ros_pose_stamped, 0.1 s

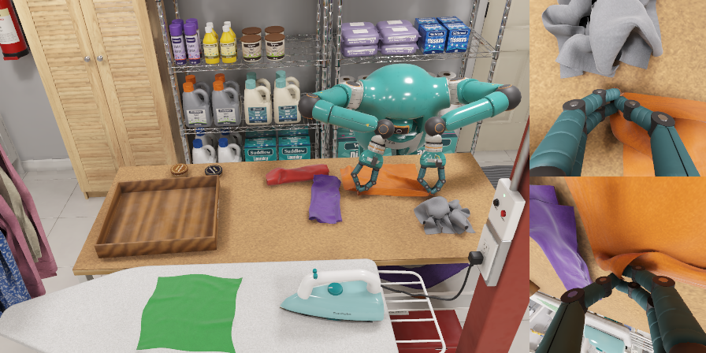R 567 -238 34, 34 -36 -87, 5 93 -37, 0, tips 0 -4 142, 12 8 146, -12 3 144. L 586 19 31, 37 -2 -93, -5 -100 0, 0, tips 0 4 142, 12 -5 145, -12 -6 145. Base. Camera 1974 -479 1102, -81 -7 -58, -4 100 -5
right_pose: {position: {x: 0.5670, y: -0.2377, z: 0.0341}, orientation: {x: -0.008, y: 0.966, z: -0.188, w: 0.177}}
right_gripper: {position: 0.0000}
right_thumb: {thumb_x: 0.0000, thumb_y: -0.0042, thumb_z: 0.1424}
right_index: {index_x: 0.0115, index_y: 0.0083, index_z: 0.1459}
right_middle: {middle_x: -0.0115, middle_y: 0.0026, middle_z: 0.1442}
left_pose: {position: {x: 0.5857, y: 0.0192, z: 0.0313}, orientation: {x: 0.981, y: -0.024, z: 0.190, w: 0.004}}
left_gripper: {position: 0.0000}
left_thumb: {thumb_x: 0.0000, thumb_y: 0.0040, thumb_z: 0.1423}
left_index: {index_x: 0.0115, index_y: -0.0047, index_z: 0.1446}
left_middle: {middle_x: -0.0115, middle_y: -0.0063, middle_z: 0.1452}
base: {forward: 0.0000, left: 0.0000, turn_left: 0.000}

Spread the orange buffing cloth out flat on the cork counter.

right_pose: {position: {x: 0.5800, y: -0.2467, z: 0.0372}, orientation: {x: -0.008, y: 0.965, z: -0.181, w: 0.192}}
right_gripper: {position: 0.0001}
right_thumb: {thumb_x: 0.0000, thumb_y: 0.0099, thumb_z: 0.1339}
right_index: {index_x: 0.0115, index_y: -0.0087, index_z: 0.1378}
right_middle: {middle_x: -0.0115, middle_y: -0.0091, middle_z: 0.1379}
left_pose: {position: {x: 0.5908, y: 0.0114, z: 0.0334}, orientation: {x: 0.979, y: -0.024, z: 0.204, w: 0.001}}
left_thumb: {thumb_x: 0.0000, thumb_y: -0.0105, thumb_z: 0.1337}
left_index: {index_x: 0.0115, index_y: 0.0086, index_z: 0.1377}
left_middle: {middle_x: -0.0115, middle_y: 0.0075, middle_z: 0.1381}
base: {forward: 0.0001, left: -0.0001, turn_left: 0.000}
